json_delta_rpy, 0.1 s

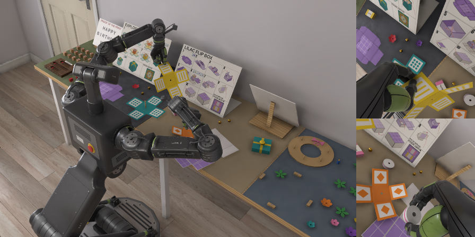R 399 -206 145, 1 1 -100, 100 -1 1, 28, tips 15 26 124, 24 69 125, 6 68 125, -10 43 56, -22 42 51. L 566 115 282, -12 -59 -80, -18 -78 60, 0, tips 23 -70 106, 25 -76 126, 7 -75 127, -10 -40 66, -22 -39 60. Base. Camera -671 -1135 1340, 56 53 -63, 68 -73 -1

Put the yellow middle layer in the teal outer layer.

{"right": {"grip": 0.13}, "left": {"position": {"x": -4.1, "y": 6.3, "z": -2.9}, "rotation": {"roll": 0.7, "pitch": -0.5, "yaw": -5.0}}}
